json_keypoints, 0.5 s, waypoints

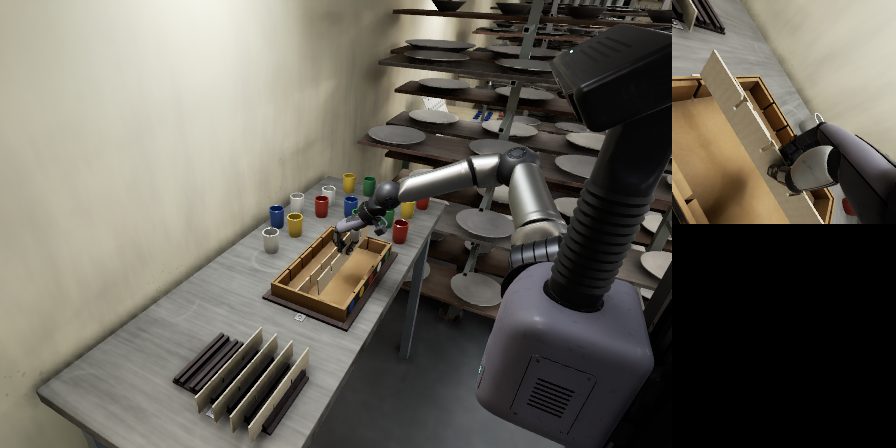R 514 -313 97, 0 0 -100, 97 23 0, 0, tips 13 34 104, 17 47 105, 4 45 103, -11 45 101. Base. Camera 150 493 696, 38 -77 -50, -89 -46 4
{"arm": {"points": [514.1, -312.8, 216.9, 504.1, -315.6, 97.0, 523.5, -311.0, 96.9], "thumb": [13.4, 34.5, 103.7], "index": [17.4, 47.5, 105.0], "middle": [3.9, 45.0, 103.0], "ring": [-10.5, 44.9, 101.3]}, "base": [0.0, 0.0, 0.000]}

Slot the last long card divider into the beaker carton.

{"arm": {"points": [503.3, -307.9, 208.6, 502.1, -314.4, 88.4, 521.9, -310.1, 89.7], "thumb": [13.7, 40.2, 101.7], "index": [17.2, 43.7, 103.8], "middle": [4.0, 43.2, 101.8], "ring": [-10.5, 45.2, 101.5]}, "base": [-0.1, -0.2, 0.000]}
